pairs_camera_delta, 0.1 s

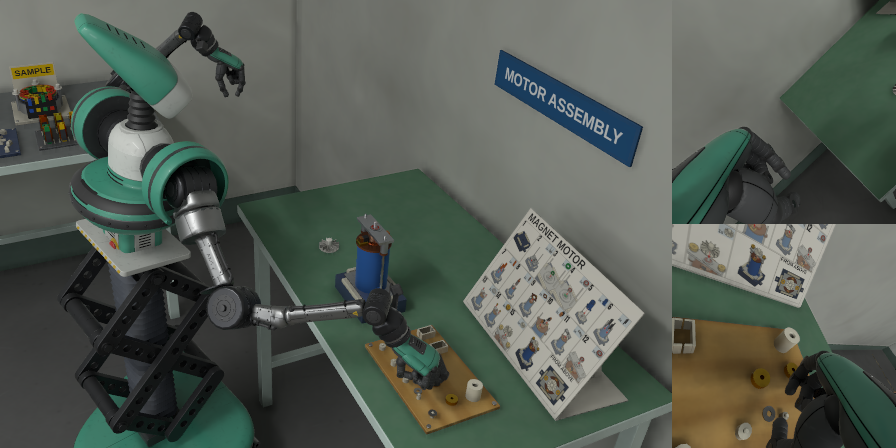R 181 344 1551, -3 84 54, 95 19 -23, 16, tips 17 25 107, 17 69 108, 6 43 74, -10 40 67, -22 39 60. L -304 -385 2096, -4 84 54, -97 11 -24, 8, tips 15 -31 124, 15 -63 126, 7 -44 74, -10 -40 66, -22 -39 59. Base. Camera 1161, 3 -84 -54

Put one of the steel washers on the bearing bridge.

R: position x=+0 y=+12 z=+9 rotation rx=-0.3 ry=+0.7 rz=+0.0 grip=-1 thumb thumb_x=+0 thumb_y=+0 thumb_z=+0 index index_x=+0 index_y=+0 index_z=+0 middle middle_x=+0 middle_y=+0 middle_z=+0 ring ring_x=+0 ring_y=+0 ring_z=+0 little little_x=+0 little_y=+0 little_z=+0 | L: position x=+0 y=+0 z=+0 grip=-1 thumb thumb_x=+0 thumb_y=+0 thumb_z=+0 index index_x=+0 index_y=+1 index_z=-1 middle middle_x=+0 middle_y=+0 middle_z=+0 ring ring_x=+0 ring_y=+0 ring_z=+0 little little_x=+0 little_y=+0 little_z=-1 | base forward=+0 left=+0 turn_left=+0.0
